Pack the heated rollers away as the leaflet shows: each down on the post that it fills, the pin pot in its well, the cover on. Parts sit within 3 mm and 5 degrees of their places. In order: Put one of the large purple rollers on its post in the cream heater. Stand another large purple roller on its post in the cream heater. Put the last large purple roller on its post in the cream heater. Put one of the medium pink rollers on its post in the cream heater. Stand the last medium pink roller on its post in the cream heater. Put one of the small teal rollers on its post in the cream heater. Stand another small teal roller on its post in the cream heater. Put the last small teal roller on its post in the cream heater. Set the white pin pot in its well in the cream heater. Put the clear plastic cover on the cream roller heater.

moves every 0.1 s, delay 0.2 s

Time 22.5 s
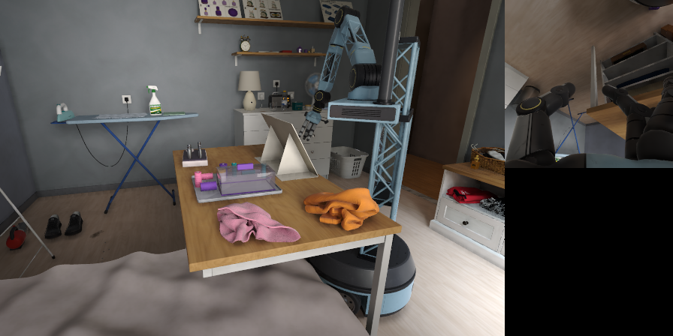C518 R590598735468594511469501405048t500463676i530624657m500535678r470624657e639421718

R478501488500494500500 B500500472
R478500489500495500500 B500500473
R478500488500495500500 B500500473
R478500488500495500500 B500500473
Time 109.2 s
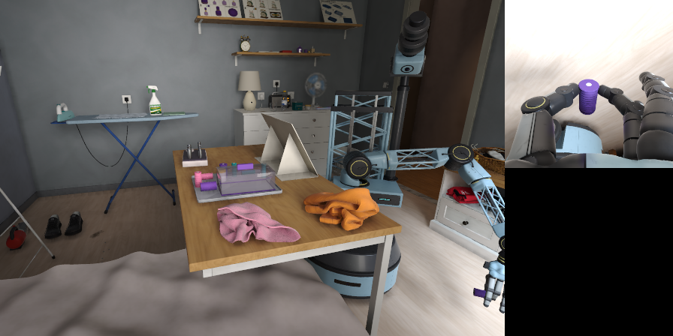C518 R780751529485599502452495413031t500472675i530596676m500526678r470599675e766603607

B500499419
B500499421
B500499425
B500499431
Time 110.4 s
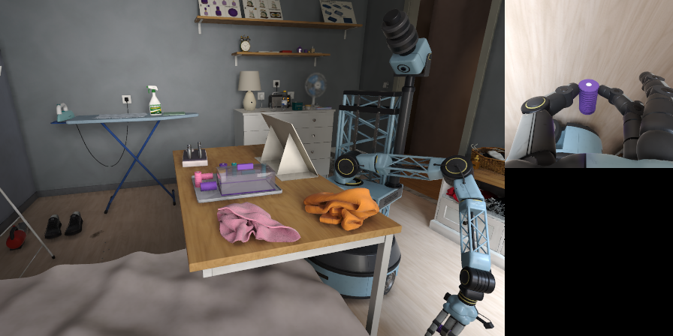C518 R699752478489599510413495451031t500472675i530596676m500526678r470599675e728603552

hold
hold
hold
B500500500
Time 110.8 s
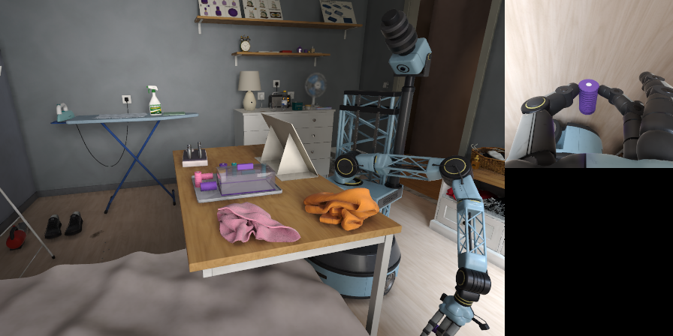C518 R696751477489599510412495452031t500472675i530596676m500526678r470599675e726603551

R500498500
R500494500t500514495i500499501m500481494e500495500
R500490500e500490500
R500487500e500487500
R500485500e500485500
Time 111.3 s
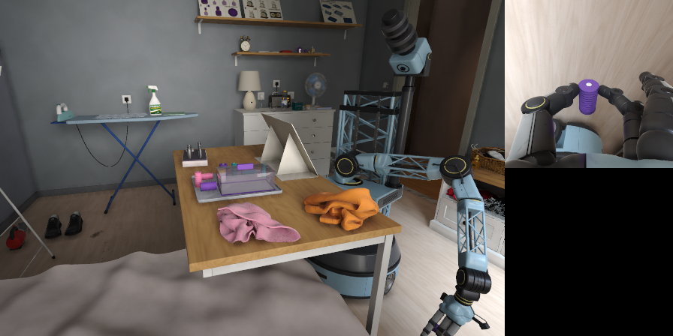C518 R696750477489599510412495452031t500472675i530595676m500526678r470599675e726602551

R500481500e500481500
R500477500e500477500
R500474500e500475500
R500472500e500473501
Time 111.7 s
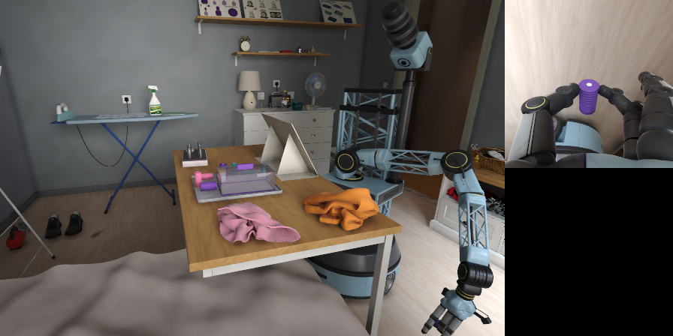C518 R696744477489599510412495452031t500472675i530595677m500526678r470599675e726596551

R500471500e500473501
R500475500e500476501
R500479500e500480500
R500480500e500481500
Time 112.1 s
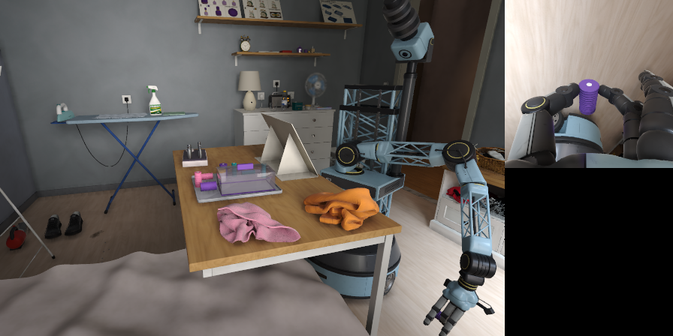C518 R696732477489599510412495452031t500472675i530595677m500526678r470599675e726586552

R500480500e500481500
R500481500e500482500
R500482500e500482500
R500481500e500481500
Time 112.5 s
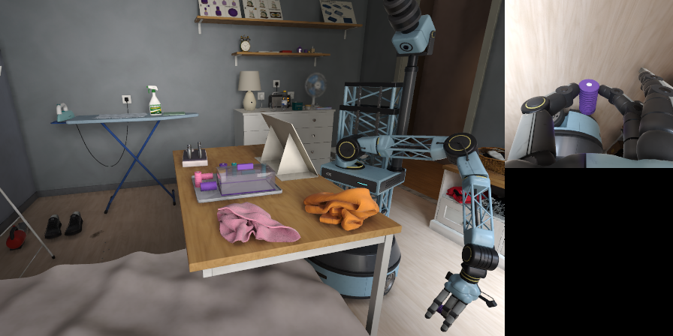C518 R696725477489599510412495452031t500472675i530595677m500526678r470599675e726578552

R500480500e500480500
R500479500e500480500
R500481501e500481500
R500482500e500482500
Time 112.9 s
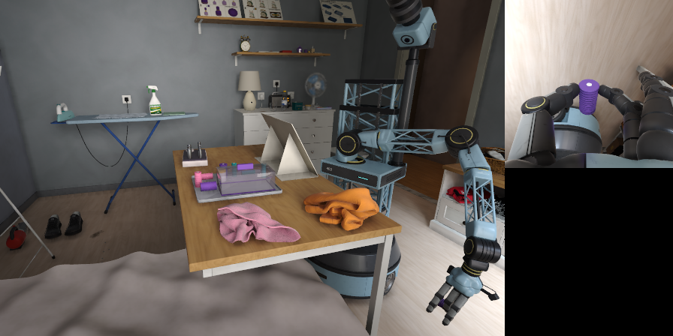C518 R696717477489599510412495452031t500472675i530595677m500526678r470599675e726570552

R500481500e500481500
R500479500e500480500
R500479501e500480500
R500482500e500482500
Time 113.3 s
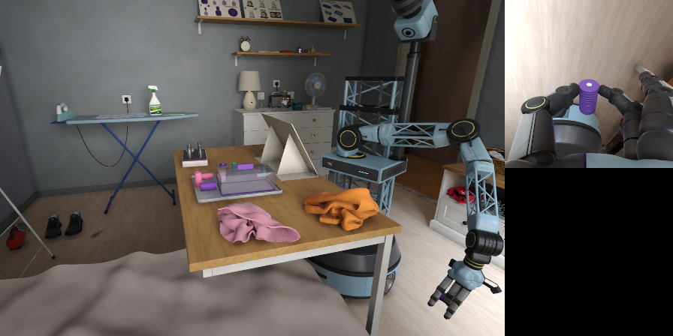C518 R696711477489599510412495452031t500472675i530595677m500526678r470599675e726562551

R500481500e500482500
R500482500e500483500
R500482500e500483500
R500483500e500484499
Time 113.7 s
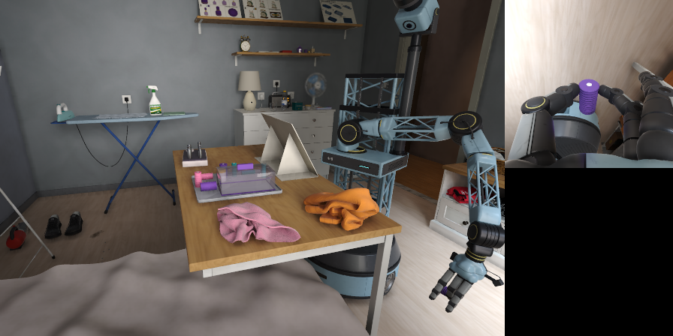C518 R696702477489599510412495452031t500472675i530595677m500526678r470599675e726555552

R500481500e500481500
R500481500e500481500
R500480500e500481500
R499481500e500482500
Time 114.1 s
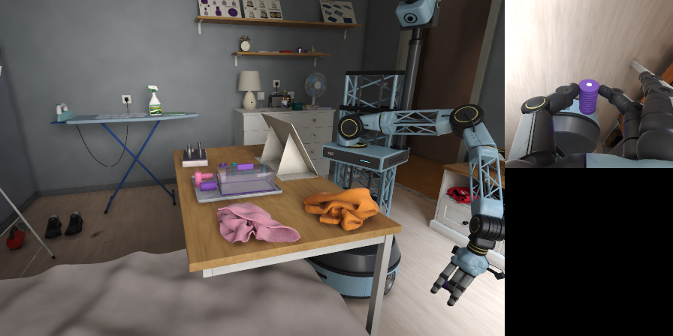C518 R696695477489599510412495452031t500472675i530595677m500526678r470599675e726548552

R500482500e500482500
R500482501e500482500
R500481500e500482500
R499480500t500513496m500479493e500482500
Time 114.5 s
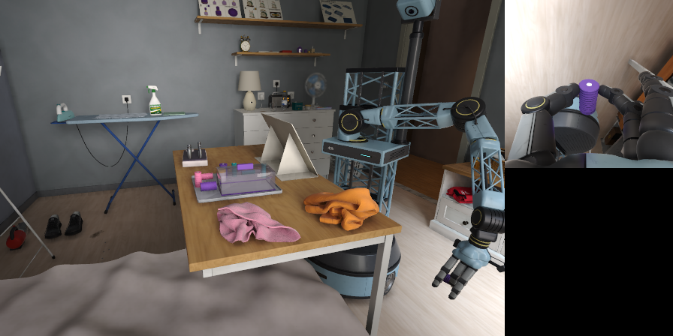C518 R696688477489599510412495452031t500472675i530595677m500526678r470599675e726540551

R500482500e500482500
R500482501e500482500
R500483501e500483500
R500482500e500483500
